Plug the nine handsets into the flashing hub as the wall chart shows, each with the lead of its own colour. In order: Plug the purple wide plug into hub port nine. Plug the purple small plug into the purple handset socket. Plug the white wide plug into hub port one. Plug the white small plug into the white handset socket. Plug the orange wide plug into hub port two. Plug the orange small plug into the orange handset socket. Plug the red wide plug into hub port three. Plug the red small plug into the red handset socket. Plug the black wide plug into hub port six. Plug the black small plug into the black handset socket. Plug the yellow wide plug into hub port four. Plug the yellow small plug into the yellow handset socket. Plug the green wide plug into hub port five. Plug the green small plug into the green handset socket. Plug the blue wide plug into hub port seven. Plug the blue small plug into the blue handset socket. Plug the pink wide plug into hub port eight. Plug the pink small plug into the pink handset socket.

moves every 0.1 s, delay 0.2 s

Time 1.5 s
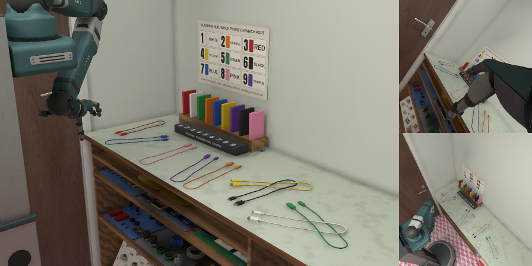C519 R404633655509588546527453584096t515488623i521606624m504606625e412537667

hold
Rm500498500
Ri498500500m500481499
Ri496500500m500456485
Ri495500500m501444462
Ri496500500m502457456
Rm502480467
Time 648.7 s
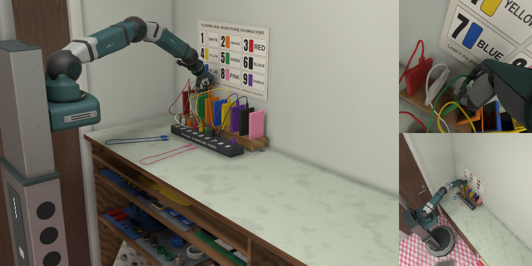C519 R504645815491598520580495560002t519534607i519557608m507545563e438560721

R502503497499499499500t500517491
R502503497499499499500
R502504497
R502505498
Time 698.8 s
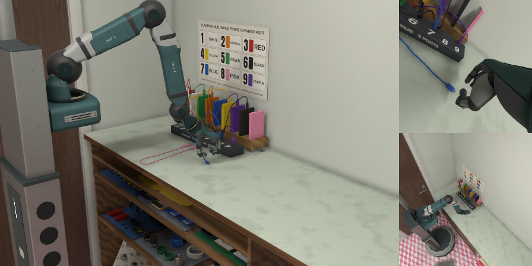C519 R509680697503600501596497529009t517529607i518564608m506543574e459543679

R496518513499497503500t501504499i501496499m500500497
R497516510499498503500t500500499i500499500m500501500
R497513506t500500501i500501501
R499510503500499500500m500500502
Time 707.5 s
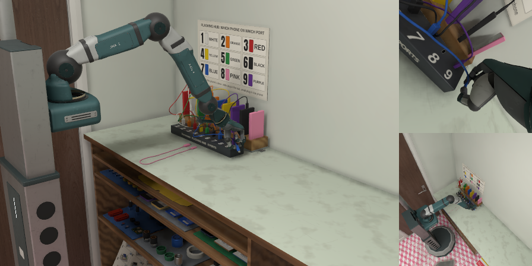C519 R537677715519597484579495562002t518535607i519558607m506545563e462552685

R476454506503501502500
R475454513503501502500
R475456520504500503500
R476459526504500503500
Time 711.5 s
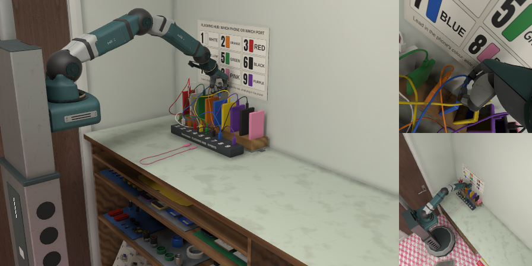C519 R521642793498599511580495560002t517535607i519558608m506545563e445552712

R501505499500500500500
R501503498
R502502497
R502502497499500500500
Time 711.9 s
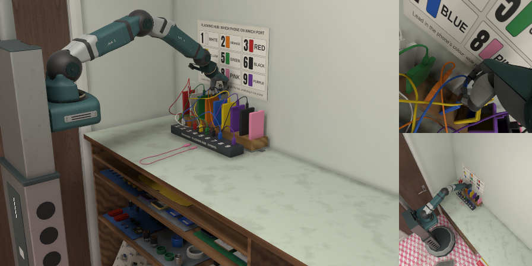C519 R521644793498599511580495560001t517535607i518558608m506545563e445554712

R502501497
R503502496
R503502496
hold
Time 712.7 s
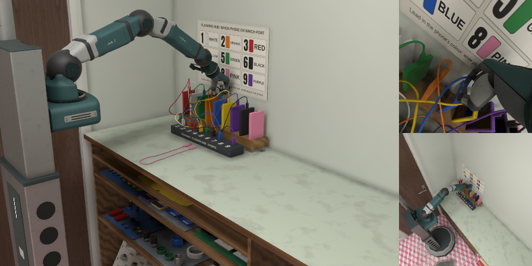C519 R522645791499599510580495560001t518535607i518558608m506545563e446554712

R502504497t502517490
R502504497499500500500
R501505498
R501506498
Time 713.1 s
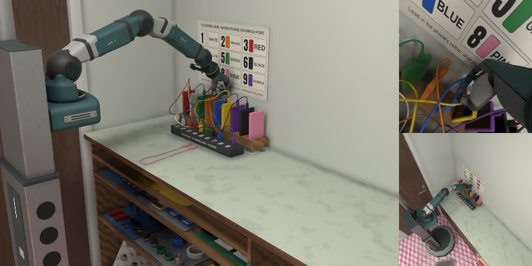C519 R523645791499599510580495560001t519535606i519558608m506545563e446554711

R501506499
R501507499
R500508499
hold
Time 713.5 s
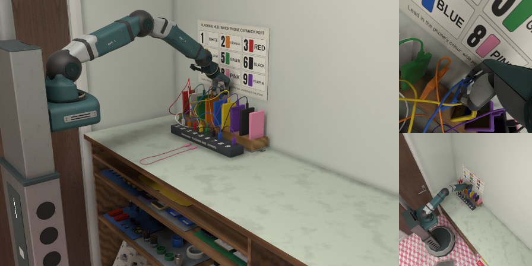C519 R523645790499599510580495560001t519535606i519558608m506545563e446554711

R500508500
hold
hold
R500508499
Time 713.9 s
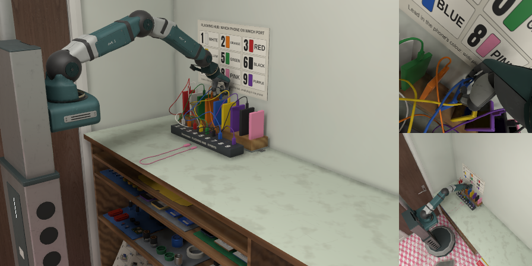C519 R523645790499599510580495560001t519535606i519558608m506545563e446554712

R500509500
R501509499
R501510499
hold
R500510500
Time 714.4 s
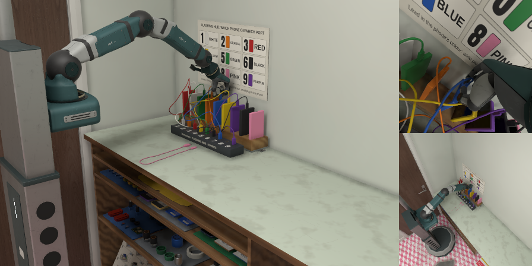C519 R523645790499599510580495560001t519535606i519558608m506545563e446554712

R500510500
R500510499
R500510499
R500510500
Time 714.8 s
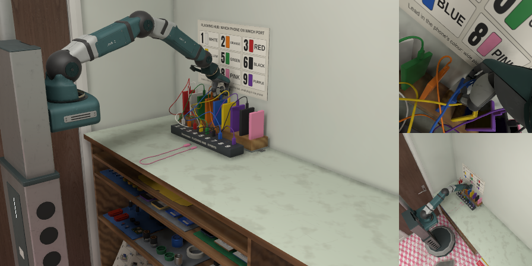C519 R523646790499599510580495560001t519535606i519558608m506545563e446555712

R500510500
hold
hold
R499509501500501501500
hold
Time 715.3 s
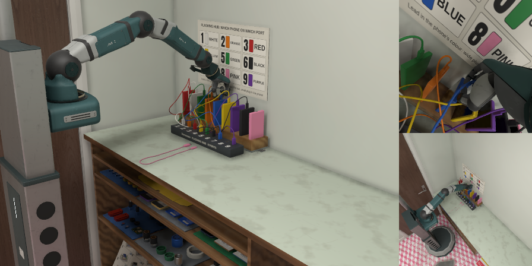C519 R523646790499599510580494560001t519535606i519558608m506545563e446555712

R499509501
R498509502500500501500
R498509503
hold
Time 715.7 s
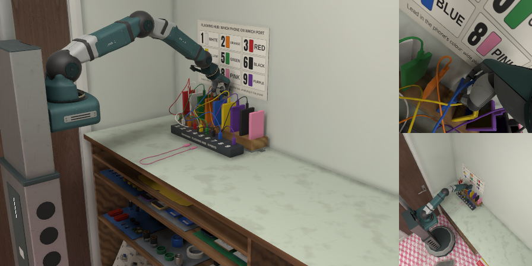C519 R523646791499599511580494559001t518535606i519558608m506545563e446555712

R499509502
hold
R499508501
hold
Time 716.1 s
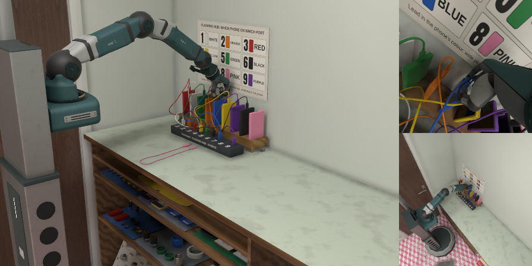C519 R522647791498599511580495559001t518535606i519558608m506545563e446555712

R499506501
hold
hold
hold
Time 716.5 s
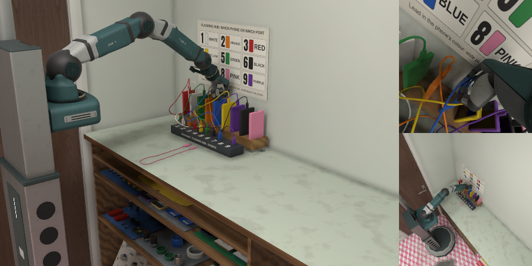C519 R522648791498599511580495559001t517535606i519558608m506545563e446555712

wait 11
R501502499
R502499499499499500500t502515492
R501499499t501511495i501490494m500500502
Rt501503499i500498498m500499507
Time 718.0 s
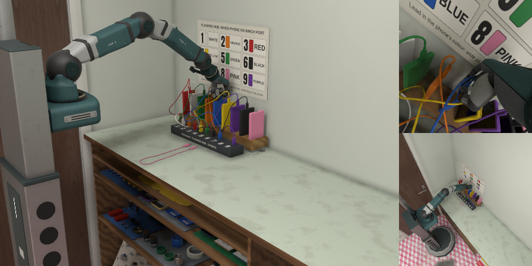C519 R522648791498599511580495559000t517536605i519558607m506545563e446555712

Rt500497501i499504500m500499509
Rt501496502i500504500
Rt500495502i499504501m500500505
R502498500t500496501i499504501
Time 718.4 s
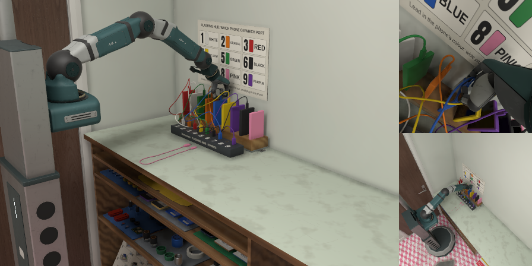C519 R522648791498599510580495560001t517535606i518559607m506543569e446555712

R503491498t500499500i499504501m500500502
R504482496499500499500
R501471494i499504500
R496464492
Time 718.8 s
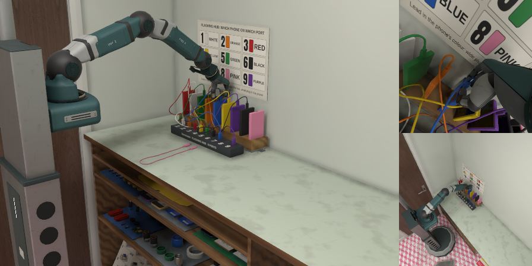C519 R523646790499599510580495560006t518531607i518561608m506543574e446553711

R486464486499500501500
R476468479499499501500i500498500
R467480473498498501500
R462494470497498501500t499494500i499505500
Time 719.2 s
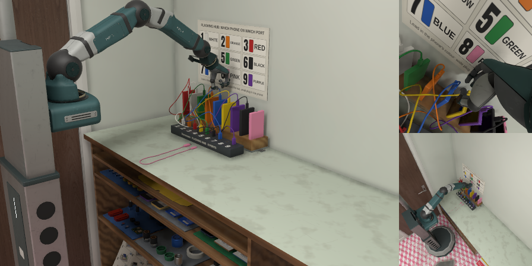C519 R520633787499600509580495560007t518532607i517565608m506543574e442542708

R461505470497498502500t498483504i497517503
R462511471497498502500t497483505i498518505
R462514472496497502500
R463516472496497502500t499493502
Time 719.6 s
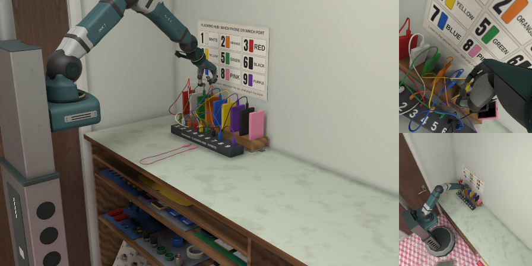C519 R505629774498600507578497562015t517526608i517569609m506543574e434526700

R465519474496498502500i500501500
R468522476497498502500t500498500
R473526480496497502500
R478530483496497502500t500498504i499505507
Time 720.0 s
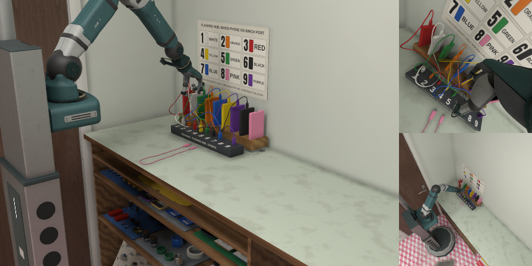C519 R490636762496600502576502565035t515512612i516582613m506543574e428520696

R484534487497498502500t501494510i500508512
R488535491497498502500t500493512
R490536493497498502500t501495508
R492535494497498502500t500498503
